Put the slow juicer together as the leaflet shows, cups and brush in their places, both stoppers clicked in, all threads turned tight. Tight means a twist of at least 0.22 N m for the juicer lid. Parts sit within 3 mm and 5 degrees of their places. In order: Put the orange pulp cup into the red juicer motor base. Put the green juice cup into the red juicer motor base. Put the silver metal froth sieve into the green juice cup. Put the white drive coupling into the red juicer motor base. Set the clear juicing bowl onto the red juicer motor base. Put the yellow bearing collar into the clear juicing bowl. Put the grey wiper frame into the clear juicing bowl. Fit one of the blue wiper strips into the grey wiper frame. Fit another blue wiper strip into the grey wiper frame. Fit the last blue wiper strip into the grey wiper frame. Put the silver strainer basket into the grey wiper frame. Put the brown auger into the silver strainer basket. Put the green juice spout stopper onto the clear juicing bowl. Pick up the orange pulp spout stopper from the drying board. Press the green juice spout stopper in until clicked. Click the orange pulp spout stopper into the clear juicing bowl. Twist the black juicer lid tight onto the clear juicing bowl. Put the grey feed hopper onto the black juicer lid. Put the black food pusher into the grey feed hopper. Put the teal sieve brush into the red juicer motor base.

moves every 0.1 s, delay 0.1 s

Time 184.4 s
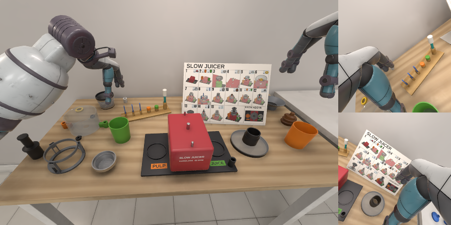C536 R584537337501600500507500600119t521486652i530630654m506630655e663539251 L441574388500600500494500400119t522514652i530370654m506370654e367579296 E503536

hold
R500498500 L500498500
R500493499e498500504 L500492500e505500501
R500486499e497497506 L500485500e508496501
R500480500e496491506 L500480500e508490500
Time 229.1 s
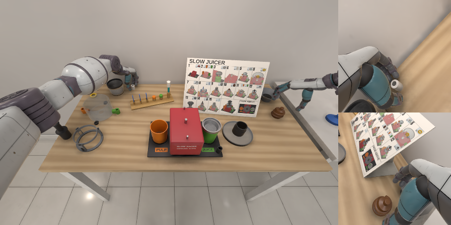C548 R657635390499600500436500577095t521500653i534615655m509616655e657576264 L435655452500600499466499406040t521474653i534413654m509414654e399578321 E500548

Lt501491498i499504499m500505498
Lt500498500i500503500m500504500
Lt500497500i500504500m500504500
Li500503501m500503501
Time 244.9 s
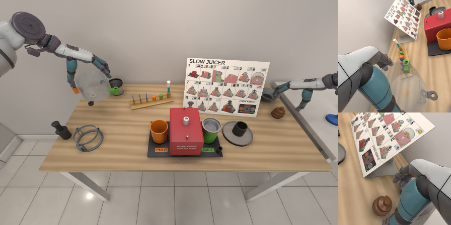C548 R657636390499600500436500577095t521500653i534615655m509616655e657576264 L412599391500600500413499450119t522519648i530364651m506368653e345555279 E500548

L553497480e503498505
L553496480e505500508
L553497480500499499500e507501511
L553496480e508500512
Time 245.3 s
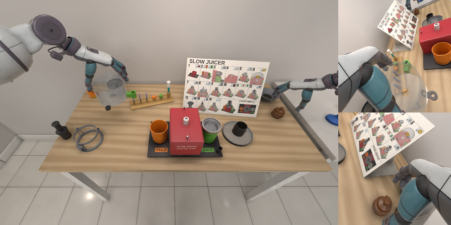C548 R657636390499600500436500577095t521500653i534615655m509616655e657576264 L435598382499600500414499449119t522519648i530363651m506368653e346554281 E500548

L553496480e510500515
L553496480e513501518
L553498480e515502520
L553496481500500500500e516500521
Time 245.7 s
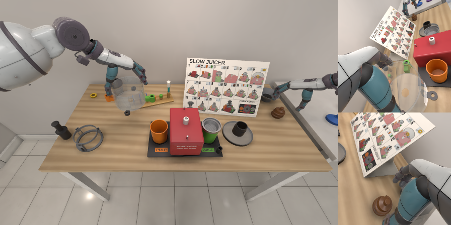C548 R657636390499600500436500577095t521500653i534615655m509616655e657576264 L458597374500600500414500449119t522519648i530363651m506368653e350554287 E500548

L553496480t498490502i499521506e519501523
L553496480e521501524
L553497480e523501525
L553497480e525502526
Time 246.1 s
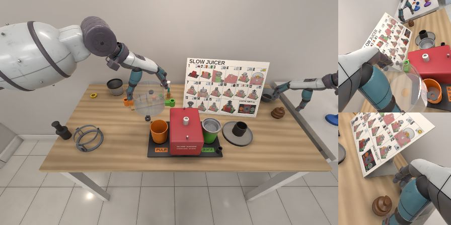C548 R657636390499600500436500577095t521500653i534615655m509616655e656576264 L481596365499600500414499449119t522520648i531364651m506368653e358554297 E500548

L553496480e528502527
L552497480e531501527
L551498481e533501527
L547500482e532503524
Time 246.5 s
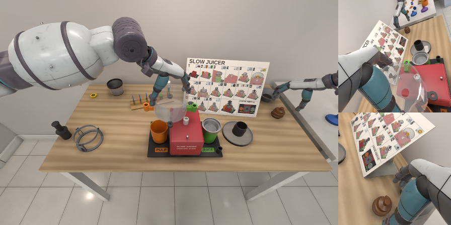C548 R657636390500600500436500577095t521500653i534615655m509616655e656577264 L503595357499600499414499449119t522520648i531364651m506368653e371555309 E500548

L536504486500499500500e526504518
L523505492e517503511
L510504496t498491502i498519506m501510502
hold
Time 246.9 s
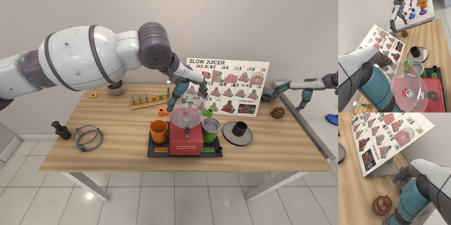C548 R657636390499600500436500577095t521500653i534615655m509616655e656576264 L517597352499600499415499448119t522520648i531364651m506368653e383556317 E500548

hold
hold
L500504499500501498500
L501508500
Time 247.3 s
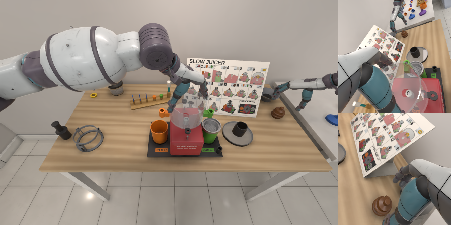C548 R657636390499600500436500577095t521500653i534615655m509616655e657576264 L517597352500600499415499448119t521521648i530364651m506368654e383556318 E500548

L500511500i498521506m501509501
L500510500500500499500
L500511500
L500511500i498519505
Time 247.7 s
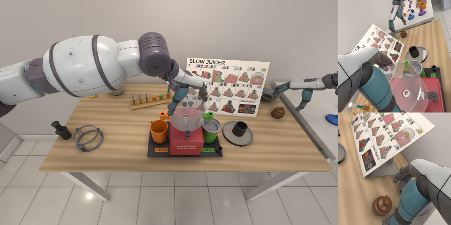C548 R657636390499600500436500577095t521500653i534615655m509616655e657576263 L517602352502600499414501449119t521521648i530364651m506369654e382559316 E500548

L500511500
L500511500
L500511500
L500511499
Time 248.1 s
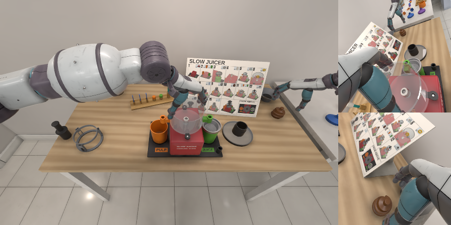C548 R657636390499600500436500577095t521500653i534615655m509616655e656576264 L517607352502600499414501449119t521521648i530365651m506369654e382563316 E500548

hold
L500501500
hold
hold
Lt500492502i499514505m501507501
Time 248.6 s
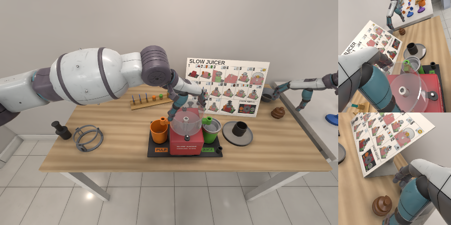C548 R657636390499600500436500577095t521500653i534615655m509616655e656576264 L517610352501600499414501449119t521521648i530364651m506369654e382564315 E500548

Lt499498501i500505502m500502501
Lt500501500i500501500m500499500
L500499500t500501499i500501500
Lm500499499
L500497500t500500499i500500499m500499499
L499493500t500503498i500497498m500497498e498493500
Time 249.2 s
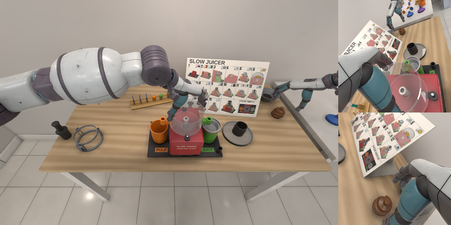C548 R657636390499600500436500577095t521500653i534615655m509616655e656576264 L517610352501600499414501449119t522523647i530363650m506367654e382564315 E500548

L499489500t506507495i500492494m500492494
L500487500t500509494i500490493m500488492
L500488499t497505496i500494495
L501491500t496501499
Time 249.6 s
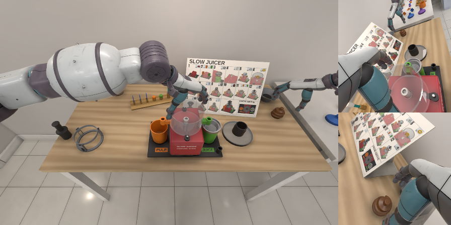C548 R657636390499600500436500577095t521500653i534615655m509616655e656577264 L517606352502600499414501449119t525529643i530357645m506359648e382562316 E500548

Lt499498501
L500500500
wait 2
Lt500499501i498502502m500509501
Lt502494505i495507506m500538500
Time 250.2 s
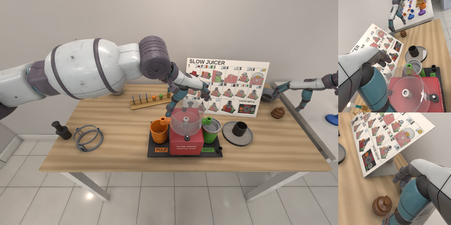C548 R657636390499600500436500577095t521500653i534615655m509616655e656577264 L517604352502600499414501449119t521529642i530354643m506354645e382561316 E500548

Lt502489508i493514509m501578477
Lt498486508i494515508m502577452
Lt500489505m503546454
Lt499494502m502515471
